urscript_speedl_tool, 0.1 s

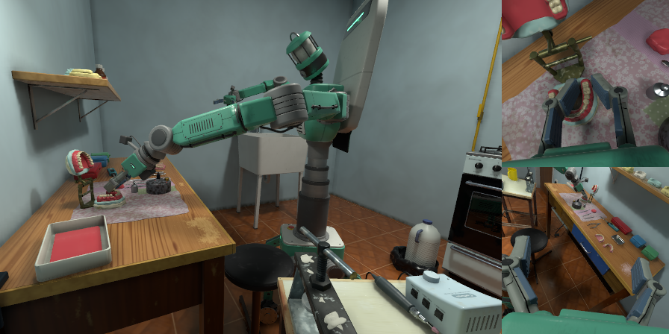R -171 -83 1544, -23 31 -92, -97 -9 21, 116. L -397 209 668, -77 64 2, 3 0 100, 19. Base. Camera 391, 1 20 98, 100 -4 0

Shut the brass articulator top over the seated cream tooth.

speedl(in_tool([0.000, 0.000, 0.000, 0.00, 0.00, 0.00]), a=5) # right
rq_move(0) # right
speedl(in_tool([0.074, -0.028, -0.064, 0.11, 0.07, -0.12]), a=5) # left
rq_move(175) # left
set_base([0.000, 0.000, 0.00])
